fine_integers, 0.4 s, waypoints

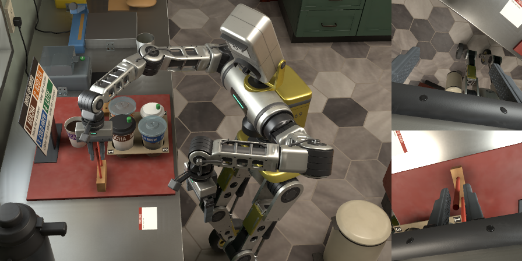R 591 -44 167, 5 14 -99, 94 -33 0, 22. L 394 314 251, 0 0 -100, 0 -100 0, 110. Base. Camera 813 1167 1461, -30 -65 -70, -92 40 3
59099,-4371,16677,-24920,-17625,-1811,2165,39420,31372,25080,31415,2,-3,11000,0,0,0

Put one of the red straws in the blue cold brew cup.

59084,-4345,16679,-24920,-17644,-1829,865,39427,31369,25083,31416,3,-4,11000,1,-1,-3
